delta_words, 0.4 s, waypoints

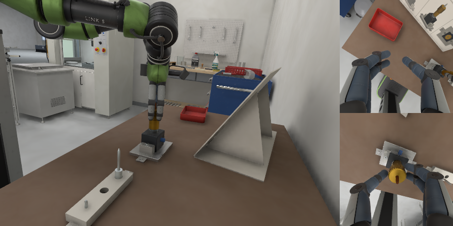R -28 175 557, 0 100 0, 9 0 -100, 36, tips 0 -27 146, 12 26 147, -12 26 147. L -13 77 837, 42 91 0, 17 -7 -98, 25, tips 0 22 145, 12 -21 146, -12 -21 146. Base. Camera 296, 3 30 95, 100 -8 0

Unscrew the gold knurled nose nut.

R right 0 close 22t500513496i500489497m500489497 L right 0 open 1t500501500i500500500m500500500 B500500500
